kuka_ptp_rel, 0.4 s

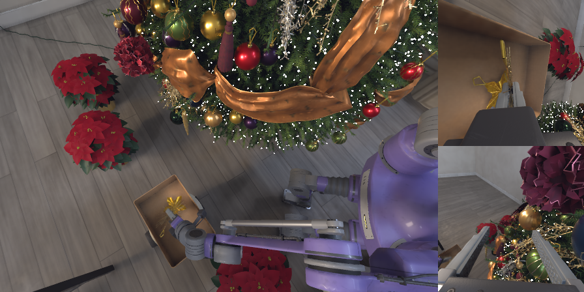R joints 14 -23 35 25 15 148, 392 -242 1286, 89 -13 -43, -8 -99 13, 80. L joints 7 68 135 34 47 38, 670 175 450, 58 -32 -74, 65 -36 67, 6. Torso joints 138. Camera 504 213 1356, 4 -38 -93, -97 -22 5

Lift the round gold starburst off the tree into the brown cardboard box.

R: PTP_REL {A1 -0.13, A2 0.04, A3 0.02, A4 -0.44, A5 -0.05, A6 0.45}
L: PTP_REL {A1 0.05, A2 0.28, A3 0.03, A4 0.04, A5 0.04, A6 -0.06}
L: GRIP(43.8)
